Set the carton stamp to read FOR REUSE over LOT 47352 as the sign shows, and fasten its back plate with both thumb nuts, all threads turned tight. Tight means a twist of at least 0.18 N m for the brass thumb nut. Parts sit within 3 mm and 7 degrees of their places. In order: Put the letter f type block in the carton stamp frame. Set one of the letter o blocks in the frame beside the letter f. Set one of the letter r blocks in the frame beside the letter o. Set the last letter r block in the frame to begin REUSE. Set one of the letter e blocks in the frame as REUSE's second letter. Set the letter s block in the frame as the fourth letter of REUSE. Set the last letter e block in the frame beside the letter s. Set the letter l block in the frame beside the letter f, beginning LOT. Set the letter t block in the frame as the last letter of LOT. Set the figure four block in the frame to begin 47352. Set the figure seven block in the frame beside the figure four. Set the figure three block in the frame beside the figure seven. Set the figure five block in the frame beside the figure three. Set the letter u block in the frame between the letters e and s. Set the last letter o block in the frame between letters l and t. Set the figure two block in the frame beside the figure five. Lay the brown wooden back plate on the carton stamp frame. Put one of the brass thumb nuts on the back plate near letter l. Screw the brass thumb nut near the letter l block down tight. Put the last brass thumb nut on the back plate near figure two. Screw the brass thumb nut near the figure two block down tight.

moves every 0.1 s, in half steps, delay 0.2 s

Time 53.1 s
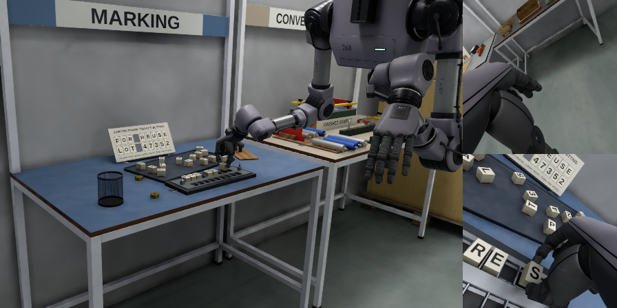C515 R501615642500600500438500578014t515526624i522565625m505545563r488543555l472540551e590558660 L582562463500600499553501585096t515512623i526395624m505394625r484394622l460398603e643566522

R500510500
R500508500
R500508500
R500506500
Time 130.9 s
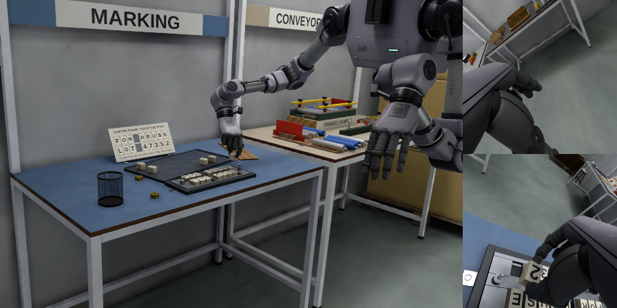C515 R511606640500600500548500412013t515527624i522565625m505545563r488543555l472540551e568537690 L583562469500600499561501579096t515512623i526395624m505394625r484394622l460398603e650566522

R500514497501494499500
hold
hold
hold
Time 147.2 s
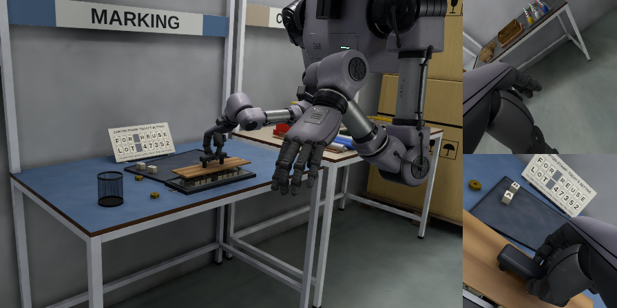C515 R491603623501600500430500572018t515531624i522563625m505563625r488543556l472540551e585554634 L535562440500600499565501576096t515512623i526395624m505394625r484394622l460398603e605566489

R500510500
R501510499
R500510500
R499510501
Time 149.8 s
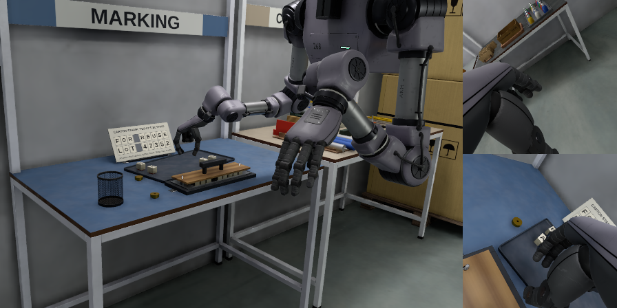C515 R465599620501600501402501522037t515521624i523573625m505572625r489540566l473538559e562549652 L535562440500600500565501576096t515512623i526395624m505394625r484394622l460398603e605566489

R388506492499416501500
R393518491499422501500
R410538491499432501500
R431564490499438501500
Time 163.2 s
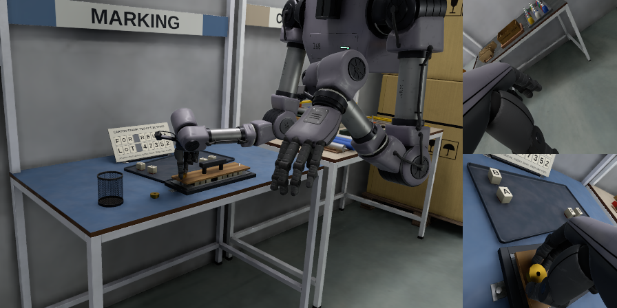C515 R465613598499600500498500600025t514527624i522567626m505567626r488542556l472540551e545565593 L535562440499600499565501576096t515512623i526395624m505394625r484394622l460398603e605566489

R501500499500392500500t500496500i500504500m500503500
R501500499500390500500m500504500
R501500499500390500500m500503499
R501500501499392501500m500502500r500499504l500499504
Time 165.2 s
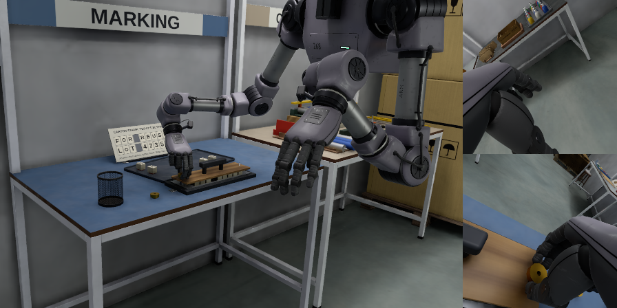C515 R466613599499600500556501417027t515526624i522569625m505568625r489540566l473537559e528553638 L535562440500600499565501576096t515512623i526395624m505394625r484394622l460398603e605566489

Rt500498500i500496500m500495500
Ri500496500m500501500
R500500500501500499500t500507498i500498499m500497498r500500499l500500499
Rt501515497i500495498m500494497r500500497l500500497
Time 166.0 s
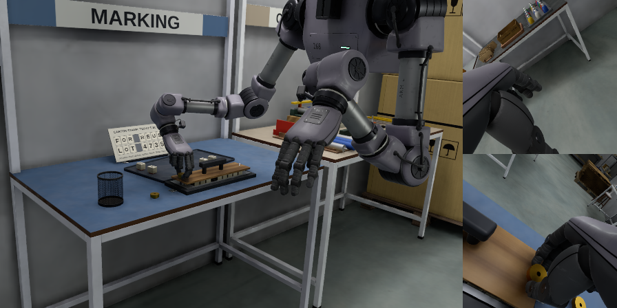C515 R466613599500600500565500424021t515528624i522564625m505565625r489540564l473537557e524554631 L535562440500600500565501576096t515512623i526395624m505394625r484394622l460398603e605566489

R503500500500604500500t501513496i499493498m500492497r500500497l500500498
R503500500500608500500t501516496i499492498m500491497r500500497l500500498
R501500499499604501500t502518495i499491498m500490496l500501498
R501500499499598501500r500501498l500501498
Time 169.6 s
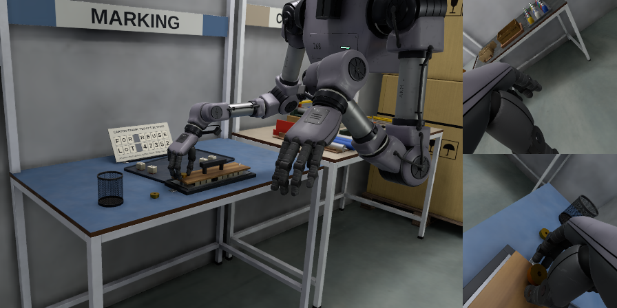C515 R467613599499600501445501417033t514523624i523571625m505571626r489540565l473537559e554552649 L535562440500600500565501576096t515512623i526395624m505394625r484394622l460398603e605566489

R499500501500398497500m500499500
R499498501500392497500t501505499i500498500m500497499
R497498500499394496500t501502500m500497500
R497498500499404496500t500504500i500495500m500495500
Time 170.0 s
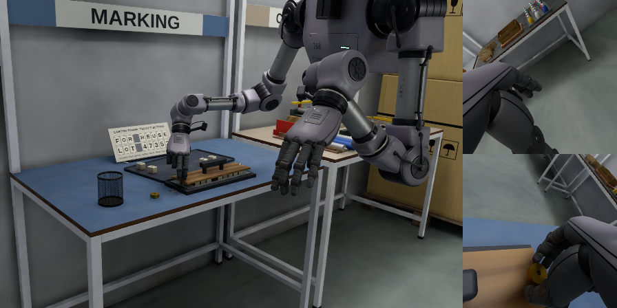C515 R466613599499600501513501401033t515523624i523571625m505570626r489540565l473537559e538550648 L535562440500600499565501576096t515512623i526395624m505394625r484394622l460398603e605566489

R499498499500424497500i500495500m500495500
R500498500501460499500t500503500i500495500m500494500
R501498501t500504500i500501500
R500498503501498499500t501505499i500497499m500498499
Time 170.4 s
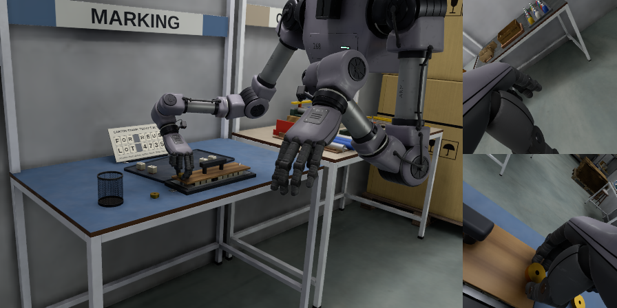C515 R466613599499600499568500427024t515527624i522566626m505565625r489540565l473537559e525554632 L535562440500600499565501576096t515512623i526395624m505394625r484394622l460398603e605566489

Rt501512497i499493498m500495497r500501498l500501498
R501500501501510499500t501510497r500500497l500500497
R501500501500538500500t501512497i499492498m500494497r500500497
R503500503500566500500r500500497l500500498
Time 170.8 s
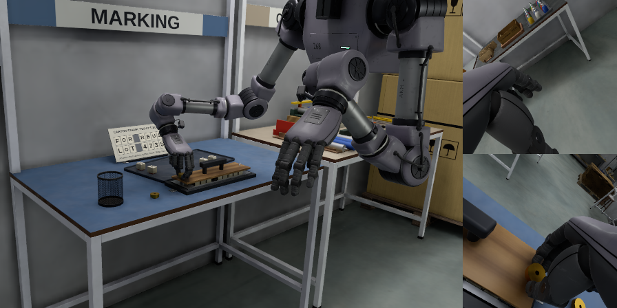C515 R466613599500600500569500428021t515528624i522566625m505563625r489540564l473538558e524554630 L535562440500600499565501576096t515512623i526395624m505394625r484394622l460398603e605566489

R503500503500590500500t502514496r500500497l500500498
R503500500500604500500t503516495i499491497m500493497r500500497l500500498
R503500500499606501500t503518494m500492497r500501497l500500498
R504500499499602501500i499490497r500501497l500501498
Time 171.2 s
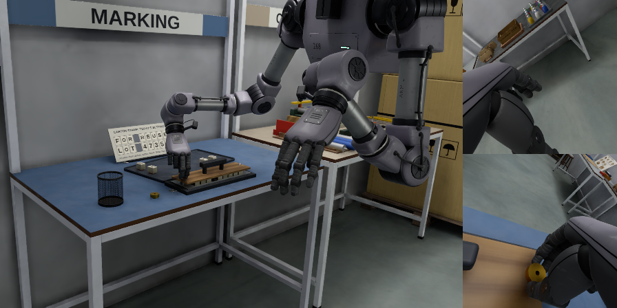C515 R466613599500600501523501403021t514529624i522565625m505563625r489540560l473538555e531552642 L535562440499600500565501576096t515512623i526395624m505394625r484394622l460398603e605566489

R503500497499598501500t504517495l500501498
R504500496499594501500r500501498l500501498
R504500496500594503500
R503500494500596503500
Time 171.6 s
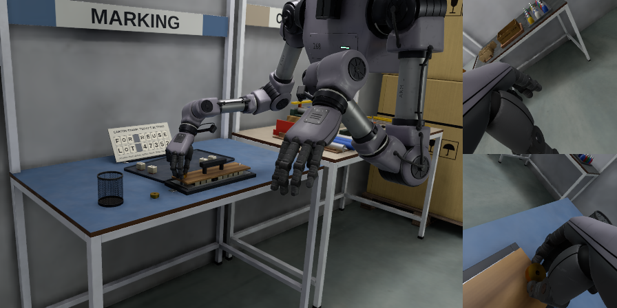C515 R466613599501600501453501412020t514529624i522565625m505563625r488541557l473538552e547549651 L535562440499600500565501576096t515512623i526395624m505394625r484394622l460398603e605566489

R503500494500600503500r500501499l500501499
R500500494500602500500
R500500494500608500500
R500500494501608501500
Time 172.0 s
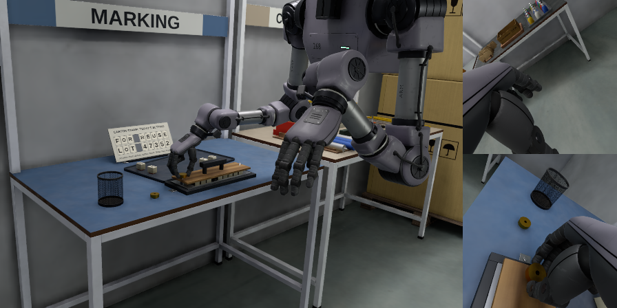C515 R466613599501600500406501465020t514529624i522565625m505563625r488542556l472539551e563557639 L535562440499600500565501576096t515512623i526395624m505394625r484394622l460398603e605566489

R499500493501612501500
R499500493501610501500
R497498494503610500500
R497500494503610500500
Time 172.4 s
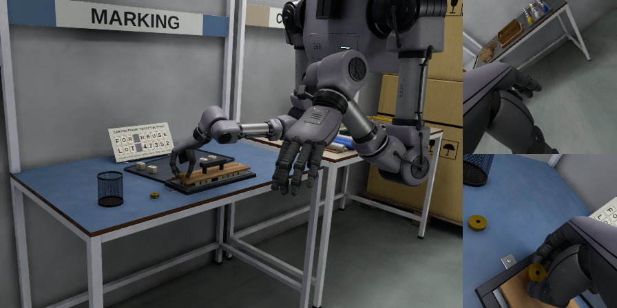C515 R466613599501600499409501542020t514529624i522565625m505563625r488543555l472540551e568564614 L535562440500600499565501576096t515512623i526395624m505394625r484394622l460398603e605566489

R495500494501610501500
R496498496500604500500t503512497i499494498m500495498
R497498497501594499500t501503500i500499500m500499500
R496498498501566499500t500499500i500501500m500501500
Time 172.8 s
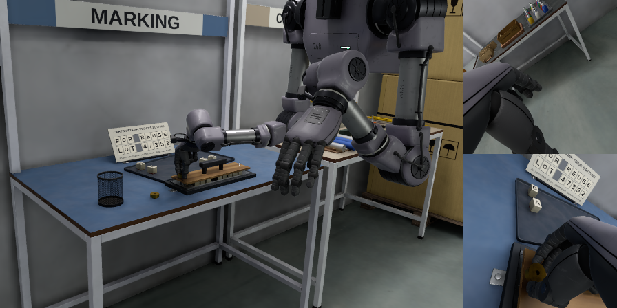C515 R466613599500600500466500594020t514529624i522565625m505563625r488543555l472540551e556566597 L535562440500600499565501576096t515512623i526395624m505394625r484394622l460398603e605566489

R497498497501502499500
R499500499500448500500t500499500
R501502499499412499500i500501500m500500499
R501500499500396500500t500496500i500504500m500503500
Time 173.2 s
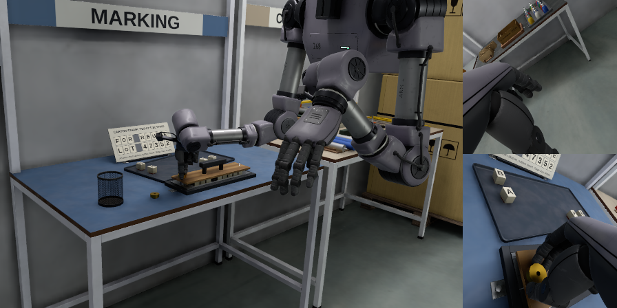C515 R466613598500600500491500600024t514527624i522567625m505566625r488543555l472540551e546565593 L535562440499600499565501576096t515512623i526395624m505394625r484394622l460398603e605566489

R501500499500392500500i500505500m500504500
R503500500500390500500i500502500
R503500500499392501500r500500501
R501498501499390501500m500501500r500498505l500499504
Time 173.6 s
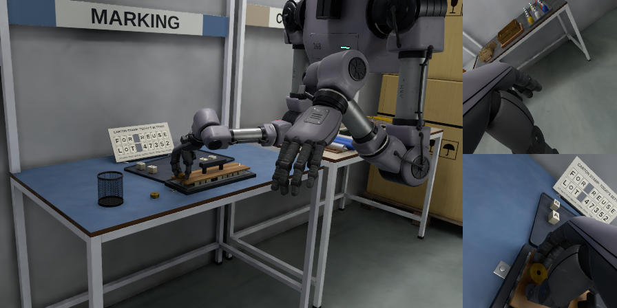C515 R466613598501600501426501567031t514524624i523571625m505569625r488543555l472540551e561566601 L535562440500600500565501576096t515512623i526395624m505394625r484394622l460398603e605566489

R503500503499390501500t501500500m500501500r500497506l501498505
R501500501497392500500r500498507l501498506
R501500501499394499500t501499500r500500506l500499505
R501498501499394499500r500500504
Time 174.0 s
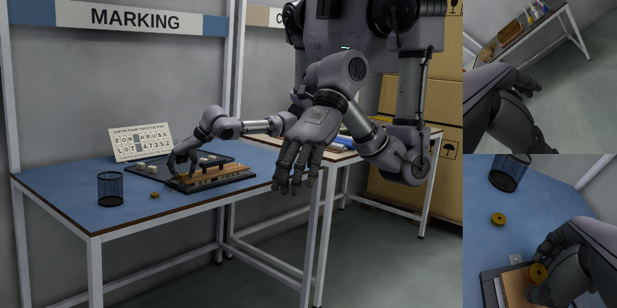C515 R466613598500600501400500494032t515523624i523571625m505570625r489540561l473538555e568563622 L535562440500600500565501576096t515512623i526395624m505394625r484394622l460398603e605566489

R500498503497400497500
R500500503497406497500r500500501l500500501
R499500501497408497500
R499500501497408497500
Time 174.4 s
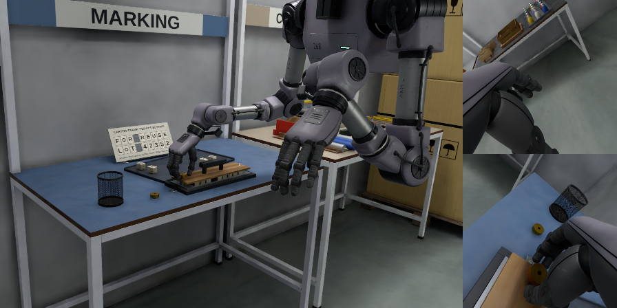C515 R467613599500600501432501427033t515522624i523571625m505570625r489540565l473537559e558554645 L535562440500600500565501576096t515512623i526395624m505394625r484394622l460398603e605566489

R499498501499404499500
R499498501499396499500t500502500i500499500m500499500
R499498501499394496500t500503500i500498500
R499498501499396496500t500499500i500499500
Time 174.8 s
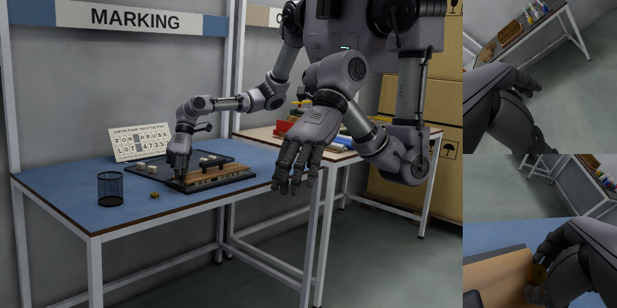C515 R466613599499600501495501400033t515522624i523571625m505570625r489540566l473537560e542549651 L535562440500600500565501576096t515512623i526395624m505394625r484394622l460398603e605566489

R500498500500408497500t500502500i500497500m500497500
R500498500502426496500t500504500i500495500m500495500
R500498500502460496500t500507500m500495500
Rt500504500i500495500m500495500
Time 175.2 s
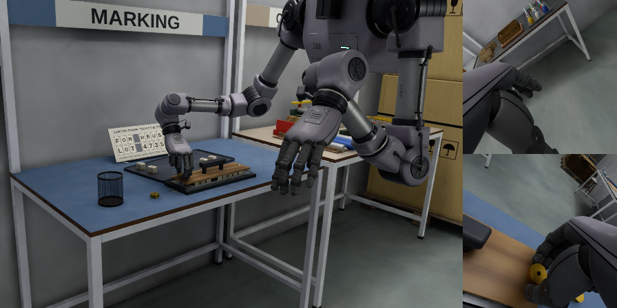C515 R466613599499600499561500421029t515524624i522568625m505568625r489540566l473537560e527553636 L535562440500600499565501576096t515512623i526395624m505394625r484394622l460398603e605566489

Rt500501500i500499500m500499500
Rt500508498i500495499m500496498r500500499l500500499
R500500500501510499500t501516495i499492497m500492496r500500497l500500497
R501500501503538500500t502519494i499490497m500491496
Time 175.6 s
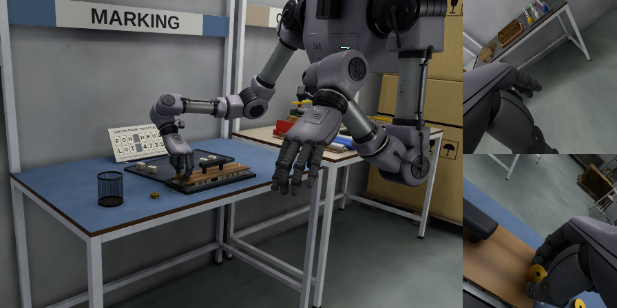C515 R466613599500600499570500428023t515527625i522565626m505565626r489540566l473537560e524554630 L535562440500600499565501576096t515512623i526395624m505394625r484394622l460398603e605566489

R501500501501566501500i499491497r500500497l500500497
R501500501500590500500t502519494i499490497m500490496r500500497l500500498
R501500501500604500500l500500498
R503500500499608501500r500500497l500500498
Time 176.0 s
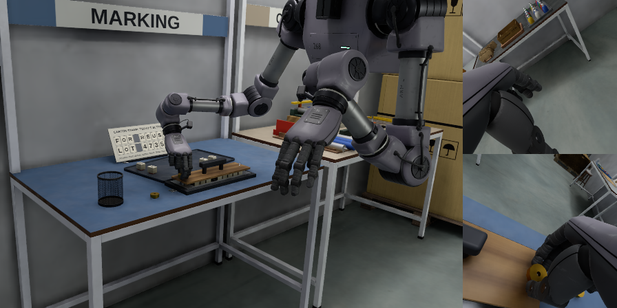C515 R466613599500600501542501409020t515529624i522564625m505565625r489540562l473537556e528553637 L535562440500600500565501576096t515512623i526395624m505394625r484394622l460398603e605566489

R504500499499604501500
R503500497499598501500r500501497l500501498
R503500497499594501500
R503500497500592503500
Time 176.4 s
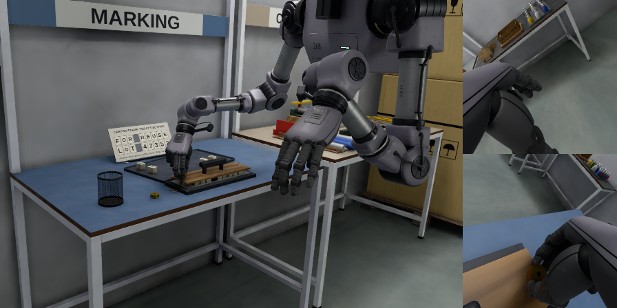C515 R466613599501600501467501406020t515529624i522564625m505565625r489540559l473537554e543549651 L535562440500600500565501576096t515512623i526395624m505394625r484394622l460398603e605566489

R502500496500596503500r500501498l500501499
R500500497501598501500
R500500497501604501500
R500500497501606501500r500501500l500501499
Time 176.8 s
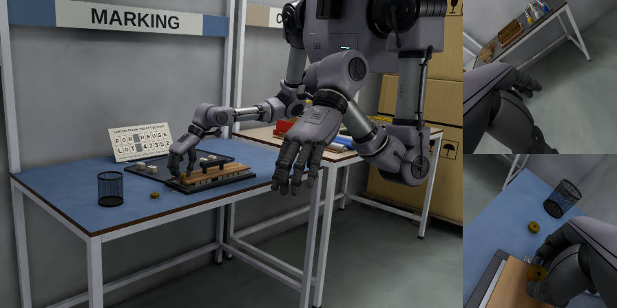C515 R466613599501600500415500448020t515529624i522563625m505565625r488542556l473539552e559555644 L535562440500600500565501576096t515512623i526395624m505394625r484394622l460398603e605566489

R499500499501610501500
R499500499503610500500
R499500499503612500500
R499500499503610500500
